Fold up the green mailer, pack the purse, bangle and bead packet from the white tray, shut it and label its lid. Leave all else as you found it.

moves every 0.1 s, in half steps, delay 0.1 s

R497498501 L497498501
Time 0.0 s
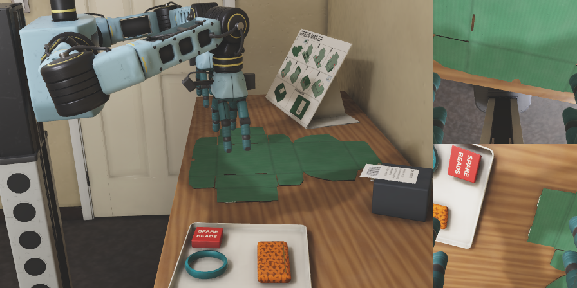C521 R504587493500600500483500598112t519434631i519566631m481566631r481434631e438549456 L492593591500600500517500402112t519566631i519434631m481434631r481566631e461547661

B498501494
B493505479
B486510461
L492498503 B481513448
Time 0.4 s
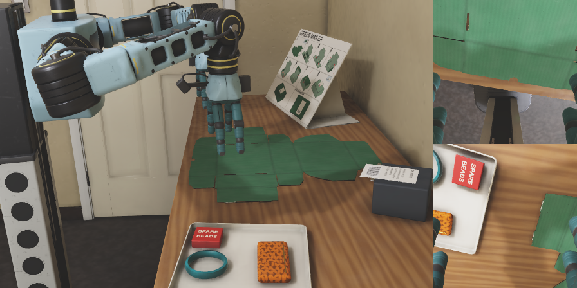C521 R499588489499600500487500599112t519434631i519566631m481566631r481434631e434549455 L491593587499600500513500401112t519566631i519434631m481434631r481566631e462547659

B480514445
B482512450
B487509464
B494504483
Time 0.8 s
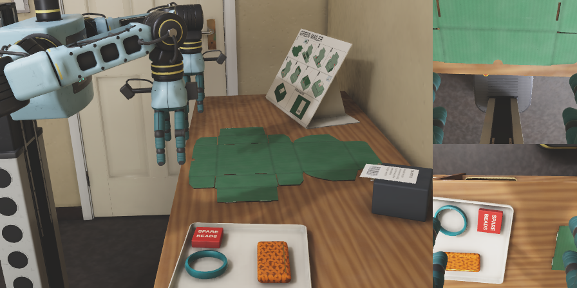C521 R473587478500600500502500600112t519434631i519566631m481566631r481434631e406549454 L481592577500600500498500400112t519566631i519434631m481434631r481566631e466547652

hold
hold
hold
hold
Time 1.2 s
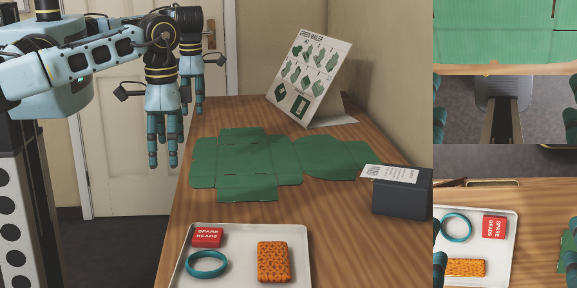C521 R473588477500600500504500600112t519434631i519566631m481566631r481434631e401549454 L482593575500600500496500400112t519566631i519434631m481434631r481566631e466547650

hold
hold
hold
hold
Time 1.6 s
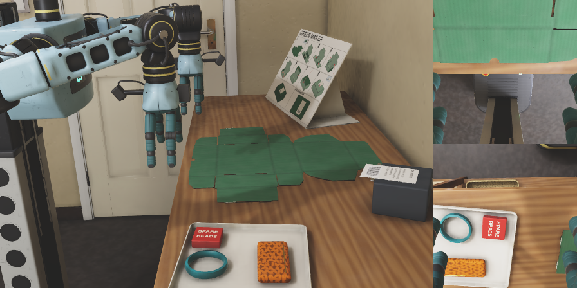C521 R472587477500600500504500600112t519434631i519566631m481566631r481434631e401549454 L481593575500600500496500400112t519566631i519434631m481434631r481566631e466547650

R502498501499502497500
R513498502499504493500
R532498502496508485500
R555498500496514476500
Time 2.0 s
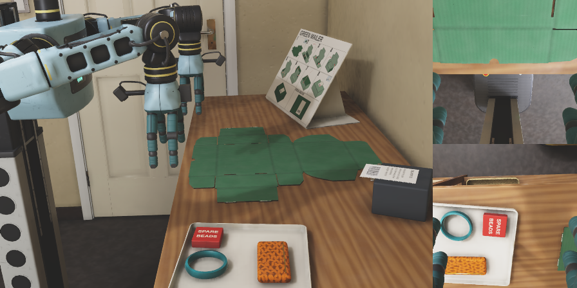C521 R474587477502600500505500600112t519434631i519566631m481566631r481434631e401549454 L481593575500600500496500400112t519566631i519434631m481434631r481566631e466547650

R580494501495520464500
R600488500496522454500
R622478501496524445500
R639466507498522435500
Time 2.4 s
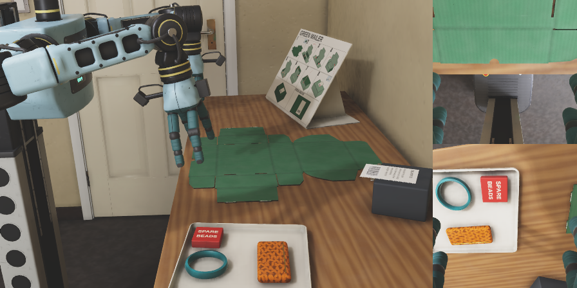C521 R489586476523597495517501599112t519434631i519566631m481566631r481434631e404546455 L481593575500600500496500400112t519566631i519434631m481434631r481566631e466547650

R654452517501520425500
R661434534507512417500e540480513
R662418555512502410500e543476517
R654402582520490408500e549480519
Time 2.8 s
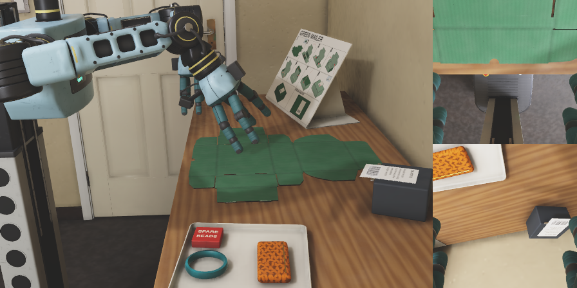C521 R518578479561579492526490596112t519434631i519566631m481566631r481434631e411543457 L481593575500600500496500400112t519566631i519434631m481434631r481566631e466547650

R636390613527474408500e551482523
R611388647533456414500e555488524
R580390679534438421500e558486531
R544396702526420428500e565490536
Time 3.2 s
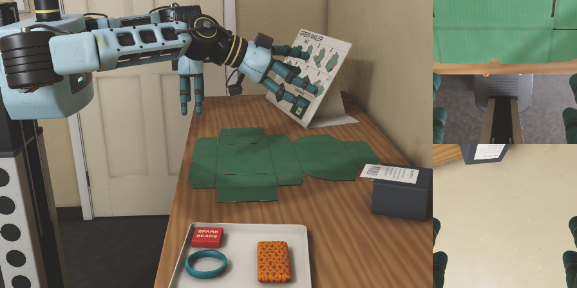C521 R543558499592537514499467594112t519434631i519566631m481566631r481434631e420539461 L481593575500600500496500400112t519566631i519434631m481434631r481566631e466547650

R510408707503406435500e567494541
R484432688474404439500e568498544
R470470659450412447500e563504544
R464510629435420455500e560504547
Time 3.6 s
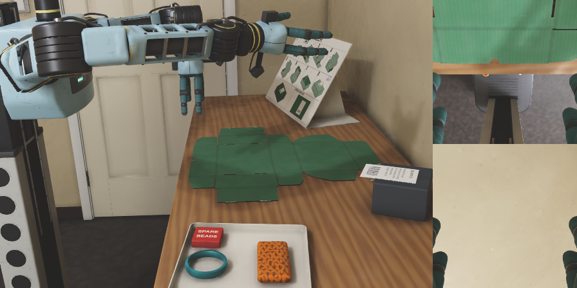C521 R546543531582505557446475581112t519434631i519566631m481566631r481434631e431537467 L481593576500600500496500400112t519566631i519434631m481434631r481566631e466547650

R464550602425428468500e556504549
R466584575418436480500e553506550
R474608545415448492500e552512550
R482618514414460503500e547512550
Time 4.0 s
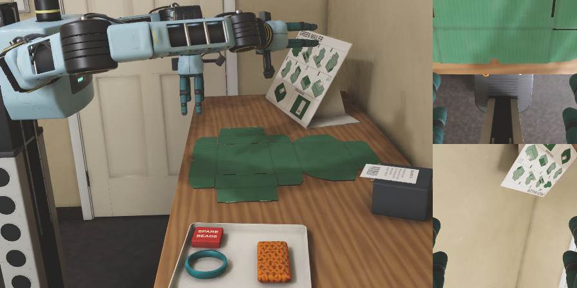C521 R540550551552521583415519548112t519434631i519566631m481566631r481434631e441537475 L481593575500600500496500400112t519566631i519434631m481434631r481566631e466547650

R493620483414472507500e543514548
R500612460416482513500e538508550
R503600444421490512500e535510546
R506584434427498513500e532508544
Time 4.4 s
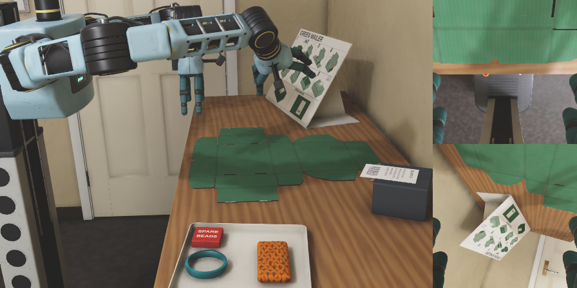C521 R538574548532567567406532513112t519434631i519566631m481566631r481434631e448539483 L481593575500600500496500400112t519566631i519434631m481434631r481566631e466547650

R506568432434504512500e527510540
R507550435441508511500e524510538
R505536440451510509500e520508532
R504524451462510506500e516506526
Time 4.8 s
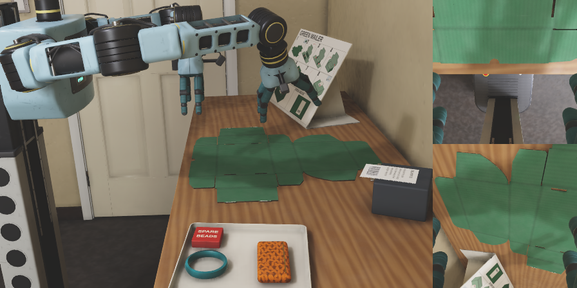C521 R539587536526590535404527503112t519434631i519566631m481566631r481434631e452541489 L481593575500600500496500400112t519566631i519434631m481434631r481566631e466547650

R502516463471508504500e509508518
R500508478481504502500
hold
hold
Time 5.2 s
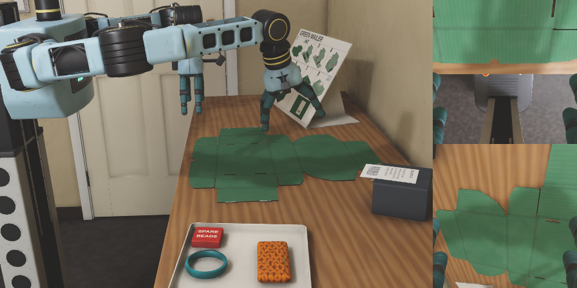C521 R540590529524595519403524503112t519434631i519566631m481566631r481434631e454542492 L481593576500600500496500400112t519566631i519434631m481434631r481566631e466547650

hold
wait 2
R495498502
R495496502
R495496502
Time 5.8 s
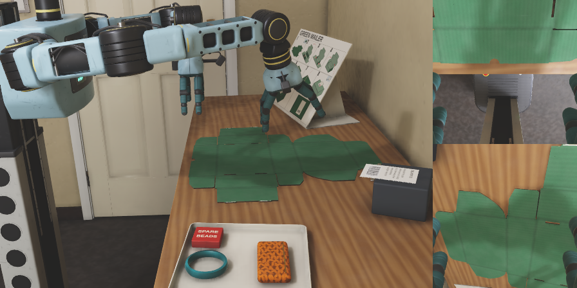C521 R540590529524595519403524502112t519434631i519566631m481566631r481434631e454542492 L481593576500600500496500400112t519566631i519434631m481434631r481566631e466547650

hold
hold
R496510503t500504500i500495500m500495500r500505500 L520498519497500496500
R496520503t500512500i500488500m500488500r500512500 L542498536496500494500
R496528503t500512500i500488500m500488500r500512500 L559498549495500493500
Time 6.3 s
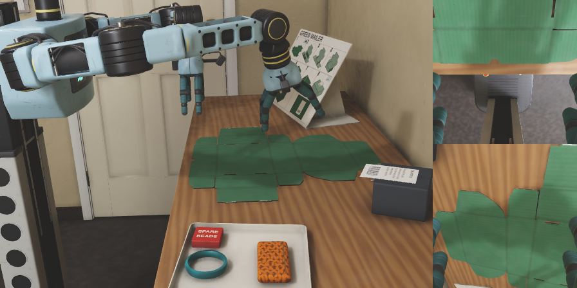C521 R540590529524595519403524502112t519435631i519565631m481565631r481435631e454542492 L482593576500600500496500400112t519566631i519434631m481434631r481566631e466547651

R497530501t500511500i500489500m500489500r500511500 L561500552493500492500
R497530501500502500500t500511500i500489500m500489500r500511500 L561500552493500492500
R497530501t500511500i500489500m500489500r500511500 L562498550493500492500
R497530501t500511500i500489500m500489500r500511500 L562498550495502491500
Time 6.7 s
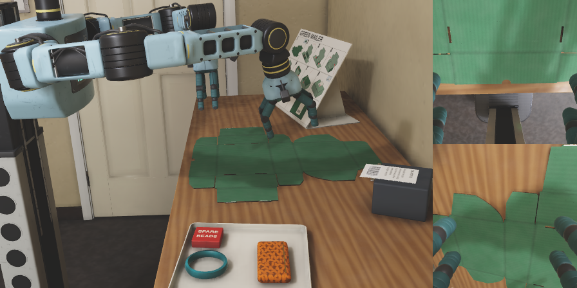C521 R540596529524595519403524503085t519450631i519551632m481551632r481449632e454544491 L493593584505600496496496400112t519566631i519434631m481434631r481566631e465548658

R497530501t500511500i500489500m500489500r500511500 L562498550495502491500
R496530500t500511500i500489500m500489500r500511500 L562500550494500490500
R497528501t500512500i500489500m500489500r500511500 L562500550493500492500
R497528501t500505500i500489500m500489500r500511500 L560504549494500490500
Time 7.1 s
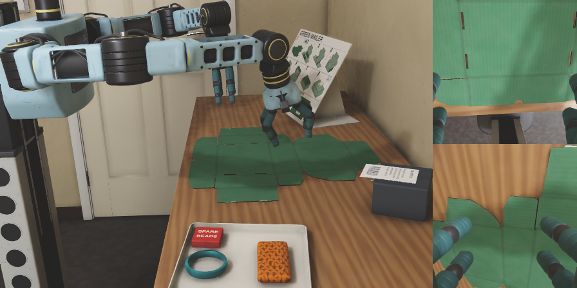C521 R540601529524595518403524503058t519464631i519538632m481538632r481462632e454547491 L505593593509599492495492400112t519566631i519434631m481434631r481566631e463549664

R497530501t500505499i500495499m500495499r500505499 L560508549494500490500
R497530501t500502499 L560514549495500491500
R497530501t500508499i500491498m500491498r500509498 L560518549495500493500
R496530500t500500501i500499500m500499500r500501500 L557524548495500493500
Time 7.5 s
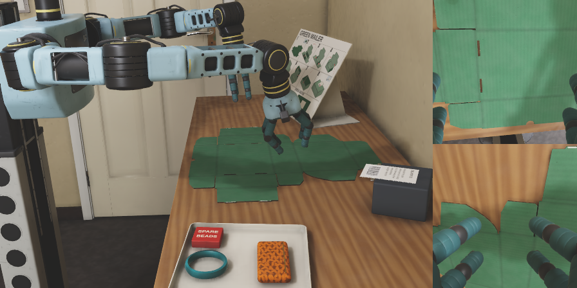C521 R540607529524595519403524503042t519472631i519529631m481529631r481471631e455549491 L517594601514598488495489401112t519566631i519434631m481434631r481566631e461550668

R496530498t500507499i500489498m500489498r500511498 L556530545493500492500
R498528499t500498501i500502501m500502501r500498501 L552538543495500491500
R497528501t500498500 L549544542495500491500
R496520500 L546550538495500491500
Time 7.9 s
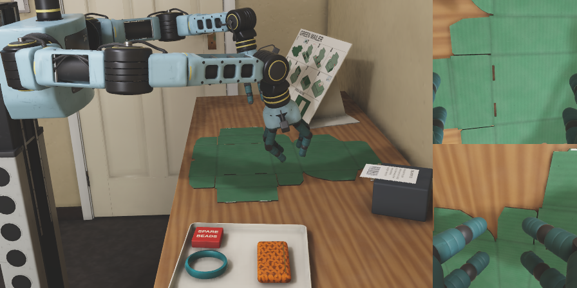C521 R540612529524595519403524503030t519477631i519523630m481523630r481477630e455551491 L527599609517597484494485401112t519566631i519434631m481434631r481566631e461553669

L546552538495500493500
Ri500501500m500501500r500499500 L544554537495500493500
L542552534496500494500
L527536522498500495500
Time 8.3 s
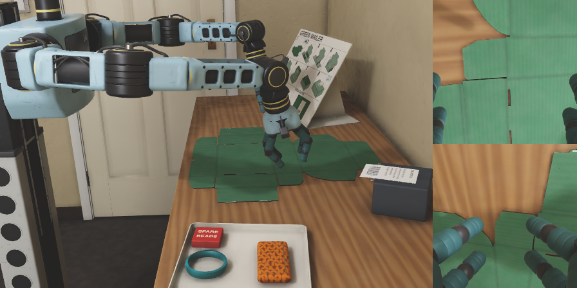C521 R540615529524595519403524503038t519473631i519527631m481527631r481473631e455553491 L536609616521596481493482402112t519566631i519434631m481434631r481566631e461558669

hold
hold
L497498501
R497498501
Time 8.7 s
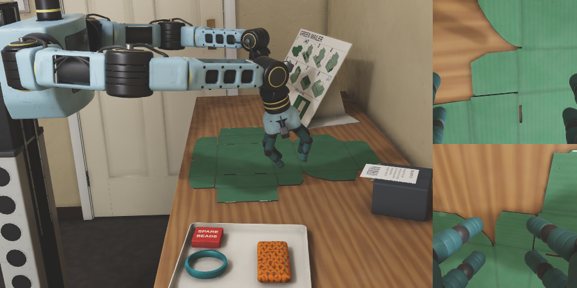C521 R540615529524595518403524503038t519473631i519527631m481527631r481473631e455553491 L540613619523595480493482402112t519566631i519434631m481434631r481566631e461560668

hold
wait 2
R498500499 L496496500
hold
hold
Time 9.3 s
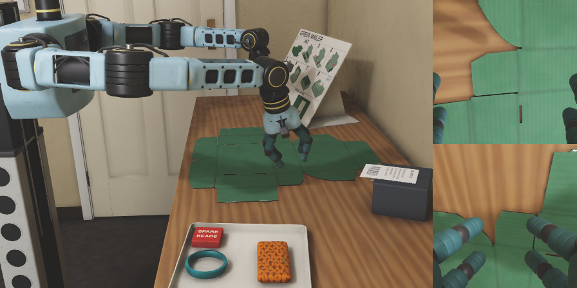C521 R540615529524595518403524503038t519473631i519527631m481527631r481473631e455553491 L540613619523595480493482402112t519566631i519434631m481434631r481566631e461560668

hold
R502532501 L500534500
R505564503498498499500 L502566501
R505576503 L504578502
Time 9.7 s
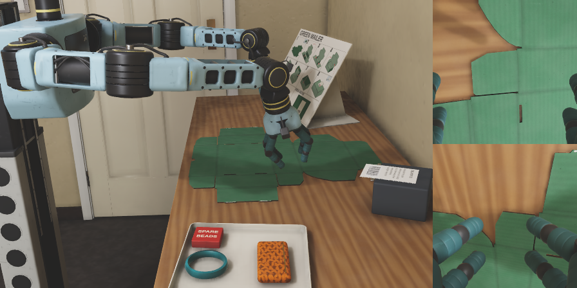C521 R540615529524595519403524503038t519473631i519527631m481527631r481473631e455553491 L540613619523595480493482402112t519566631i519434631m481434631r481566631e461560668

R505564503 L502566501
R500544500 L498546499
R496532500 L493532501
R485516499 L484518501
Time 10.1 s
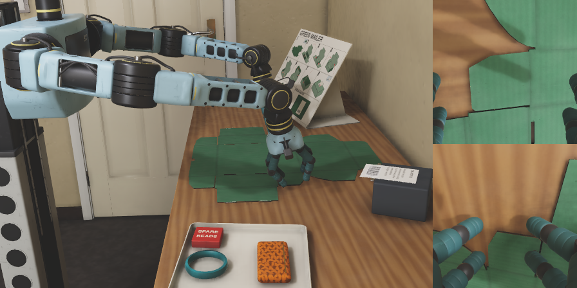C521 R541628529524595518403524502038t519473631i519527631m481527631r481473631e456559495 L541627619523595480493482402112t519566631i519434631m481434631r481566631e461565666

R473508500 L472506502
R453502501 L455500500
R439500502 L440498500
R431500500i500505501 L434500499
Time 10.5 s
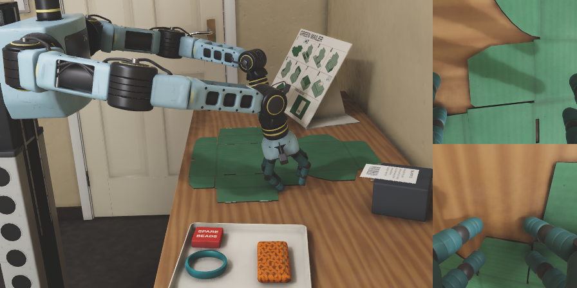C521 R538630529525595518403525502035t519473631i519524630m481527631r481473631e455559491 L537629619523595481493482402112t519566631i519434631m481434631r481566631e459566670

R433500501 L435500502
R433500501i500506501 L435500502
R432500503i500506501e471486459 L435498502
R430500502i500507501e472486462 L431498500e473494538
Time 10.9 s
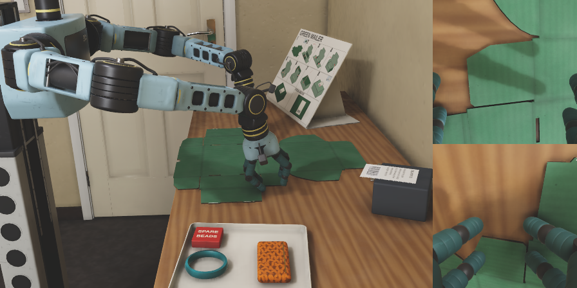C521 R526630529525595518403525502035t519473631i519524630m481527631r481473631e449557482 L526629619524595481493482402112t519566631i519434631m481434631r481566631e454566679

R428502501e469486463 L431498500
R431502500i500508502 L433500501
R436502500 L437500501
R442502501 L444500501
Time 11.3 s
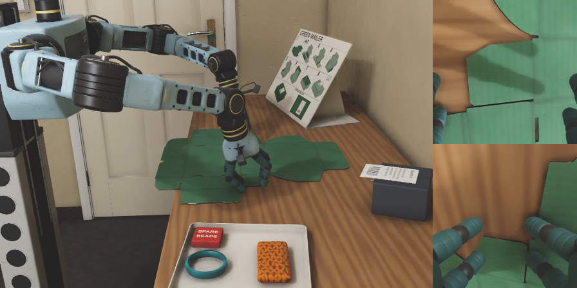C521 R515630530525595518403525502036t519473631i519525630m481527631r481473631e443554475 L514629620524595480493482402112t519566631i519434631m481434631r481566631e449565686

R448502501i500508502 L449500500
R457502501 L460500500
R469502500i500508501 L471500499
R489498499i500509501 L489496499
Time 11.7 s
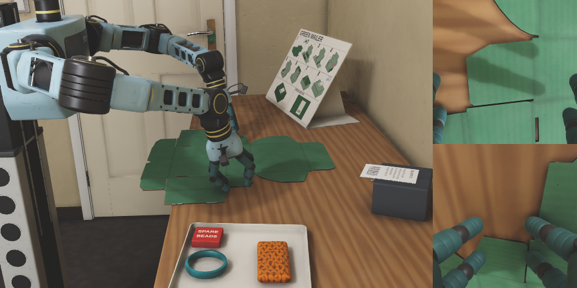C521 R506630530525595518403525502037t519473631i519526631m481527631r481473631e439554470 L505629620524595481493482402112t519566631i519434631m481434631r481566631e445565690

R503494499 L504492500
R507494499 L509490500
R504496500
Ri500502500
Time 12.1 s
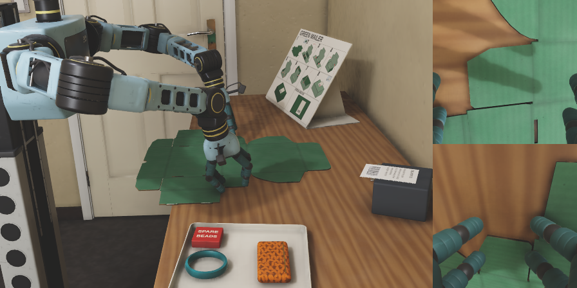C521 R505630530524595518403524502042t519473631i519531632m481527631r481473631e438554470 L504628620523595480493482402112t519566631i519434631m481434631r481566631e444565690

hold
Ri500499500
R497498501i500496500
R497488501i500495499e504490502 L500490500e501486498
R497472501i500495499e504472502 L498472499e501470498
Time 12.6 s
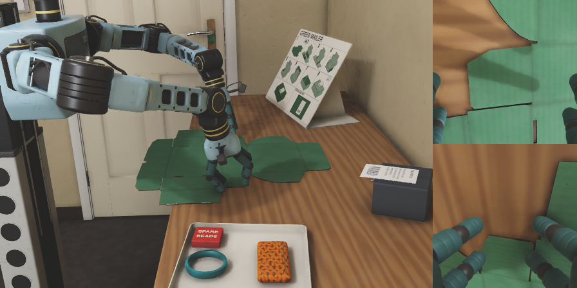C521 R505629530524595518403524502043t519473631i519532632m481527631r481473631e438554470 L505628620523595480493482402112t519566631i519434631m481434631r481566631e444565690

R498454499e503454504 L498454499e501452498
R498444499e504446502 L497444501e503446499
R498440499e502448501 L497440501e502448501
R497448501e502456501 L497448501e500456500
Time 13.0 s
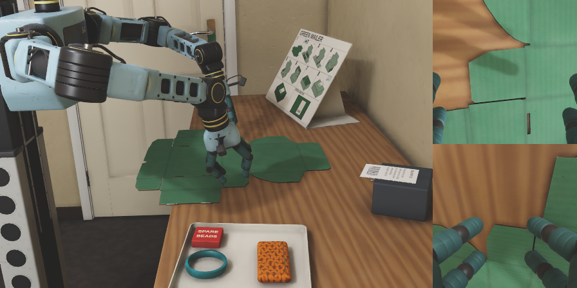C521 R505623530524595518403524502038t519473631i519528631m481527631r481473631e438547470 L505621620523595480493482402112t519566631i519434631m481434631r481566631e445558690

R497462501e503462504 L498464499e501462498
hold
hold
hold
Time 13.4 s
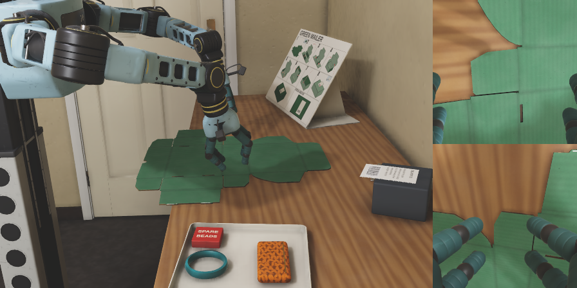C521 R505615530524595518403524502038t519473631i519527631m481527631r481473631e438540470 L505614620523595480493482402112t519566631i519434631m481434631r481566631e445551690

hold
hold
R460504523497500501500 L472508471508498511500
R419508547495502502500 L447518439516496521500
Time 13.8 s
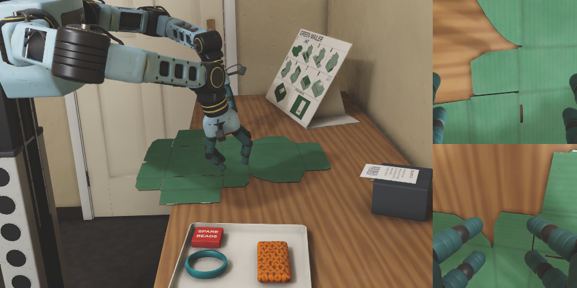C521 R505616530524595518403524502038t519473631i519527631m481527631r481473631e438540470 L505614620523595481493482402112t519566631i519434631m481434631r481566631e445550690

R392512563492502503500 L429526417522496528500
R384512566490502502500 L427530411524496529500
R383514567490502502500e522502519 L435544424521496526500
R382512569492502503500e530506530 L447558439517498519500
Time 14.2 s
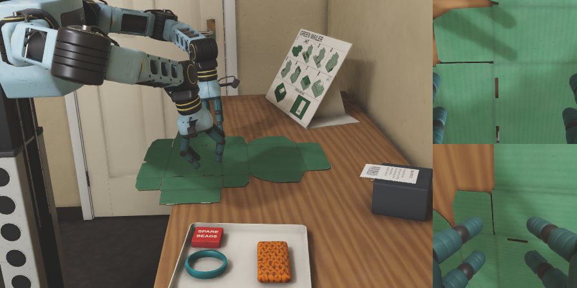C521 R487618541524596512403524502038t519473631i519527631m481527631r481473631e438540470 L493619606507600494497494400112t519566631i519434631m481434631r481566631e453553679

R384512570492502503500e540508542 L468562465510498512500
R384512570491500505500 L483558485
R384512568489500504500 L495548497
R384514568489502504500 L497540501
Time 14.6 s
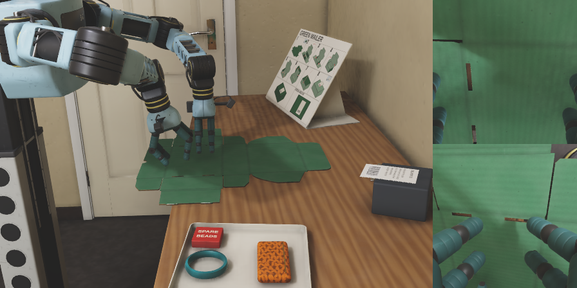C521 R469620551523597508403523502038t519473631i519527631m481527631r481473631e445541476 L487629600500600500499500400112t519566631i519434631m481434631r481566631e458558669

R385516567491502500500 L499526502
R390524562491502496500e551548605
R413544547494502479500e539558608 L499512502
R442562532496502462500e525568608
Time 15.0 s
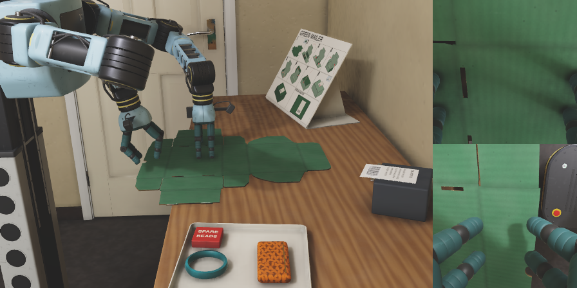C521 R447624564524597500403524502038t519473631i519527631m481527631r481473631e455548492 L487633600501600500499500400112t519566631i519433631m481433631r481566631e458560668

R476566517500500453500
R505554509500500453500 Li500501501m500502501
R530534501501500465500
R543514499501500476500 Li500502501
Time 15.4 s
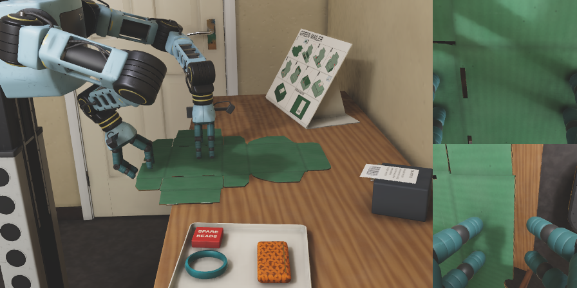C521 R444634568549587499413549502038t519473631i519527631m481527631r481473631e458560508 L487633600501600500499500400112t519566631i519433631m481433631r481566631e458560668

R534502499
Lm500503501
hold
R501500498
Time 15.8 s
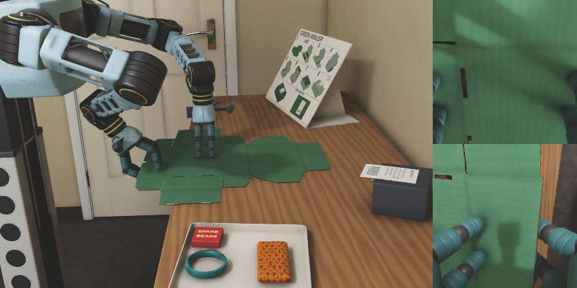C521 R449635568556583499417556502038t519473631i519527631m481527631r481473631e458560510 L487633600501600500499500400112t519566631i519433631m481433631r481566631e458560668

hold
R501498498 Li500502501r500499501
R506484501 L499514502
R513468500 L499516502i500503501
R516454499 Lt500499501m500503502r500498501
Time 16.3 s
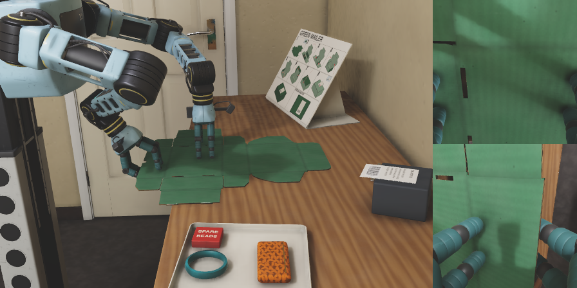C521 R449635567555583499417555502038t519473631i519527631m481528631r481473631e458560509 L487633600501600500499500400112t519566631i519433631m481433631r481567631e458560668

R519450498499500502500m500498500e508460484
R524450501499500506500i500497500 Lm500504502
R528452502499500511500i500496500m500495499 Lt500499500
R535458501499500515500i500495500 Lr500498500
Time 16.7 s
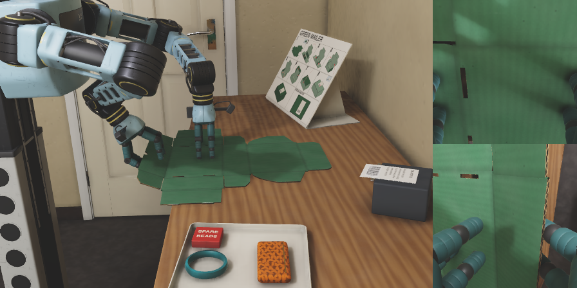C521 R452627567554584499416554502041t519473631i519530631m481531632r481473631e459554506 L487633600501600500499500400112t519566631i519433631m481433631r481567631e458560668

R539462501501500516500i500494499m500494499
R547468500501500516500m500493499
R550474502502500514500i500493499
R553482501500500513500i500492499m500492499 Li500504501r500497501
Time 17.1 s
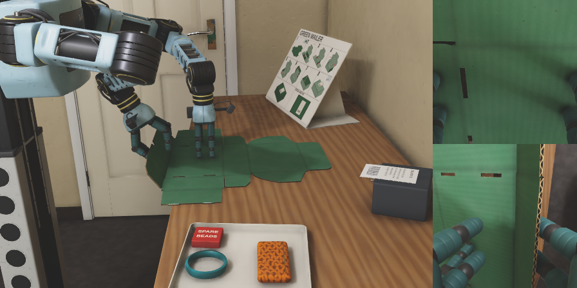C521 R458620567546589499411546501041t519473631i519530632m481530632r481473631e458547500 L487633600501600500499500400112t519566631i519433631m481433631r481567631e458560668

R555490502500500513500e494478479 Lm500505501
R555498500500500513500i500492498m500492498e495480487
R555506500501500512500m500492498
R553514501501500507500m500492498 Lt500498501r500497502
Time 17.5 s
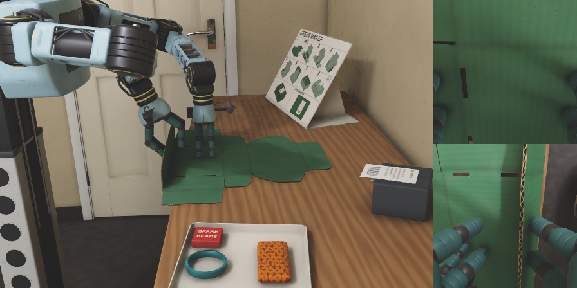C521 R467619567538593499407538501039t519473631i519528632m481529631r481473631e457543496 L487633600501600500500500400112t519566631i519434631m481433631r481567630e458560668

R548520501500500504500
R535516501i500494499m500493499 Lm500505502
R521510502 Lt499498501i500504502r500496502
R511506501i500496500
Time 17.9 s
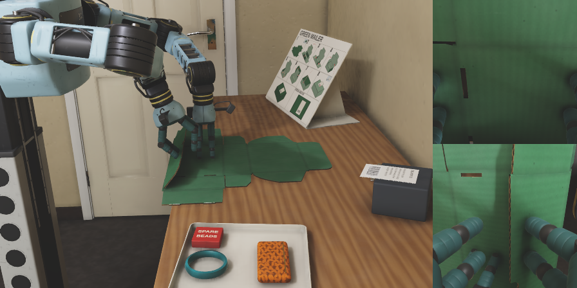C521 R474621567534594499406534501036t519473631i519525630m481526631r481473631e457543496 L487633600501600500500500400112t519567631i519434631m481434630r481567631e458560668

R507504499i500497500
Ri500498500m500496500 Lm500505503
Lr500496502
Lr500495502
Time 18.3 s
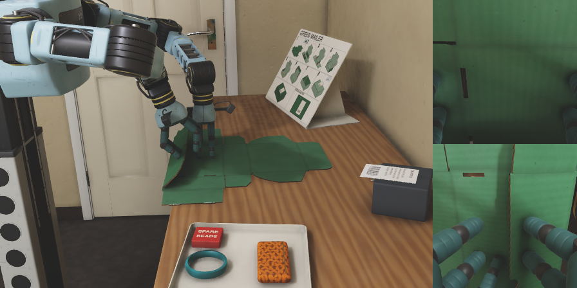C521 R475622567534594499406534501036t519473631i519525631m481525631r481473631e457544496 L487633600501600500500500400112t519566631i519434631m481434631r481567631e458560668

Ri500499500 Lt500498500
Rm500497500 Lr500495501
R504502500t500494500i500505500m500503500r500495500
R498494499501498498500t500486500i500516500m500514500r500486500 Lt499498501
R488486497i500519500m500516500 Lm500506502
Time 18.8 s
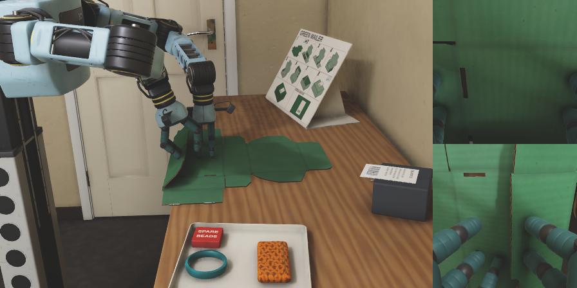C521 R475621567534594500406534501041t519470631i519527631m481527631r481471631e457544496 L487633600501600500500500400112t519566631i519434631m481433631r481566631e458560668

R475482497500498500500i500518500m500516500
R467484499498498504500i500513500m500512500 Lr500495502
R464490500499500506500i500504500
R462496500499500511500i500497500 Li500505502m500506502
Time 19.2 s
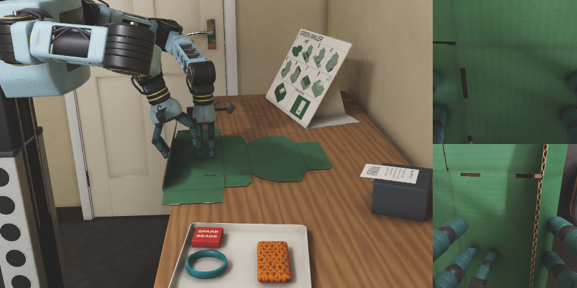C521 R471619566533594500406533500071t519459631i519547631m481545631r481459631e456542494 L487633600501600500500500400112t518566631i519434631m481433631r481566631e458560668

R462504500500500513500i500494500
R462506500499500515500i500494500m500496500 Lt500497501
R464486500499500520500m500495500
R469460500499500524500i500498500m500495500
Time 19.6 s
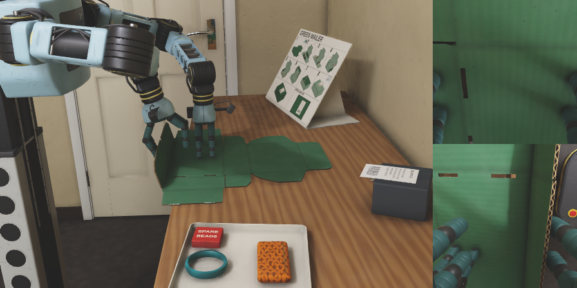C521 R465619566527596500404527500068t519459631i519543631m481547631r481459631e456543494 L487633600501600500500500400112t518566631i519434631m481434631r481566631e458560668

R488440501499500529500 Lr500494503
R512436503499500529500m500498500e499468493 L498510504m500507502
R546454507499500529500e504478502 L500480509
R568478511499500524500e508492515 L506448519497500501500t500498502
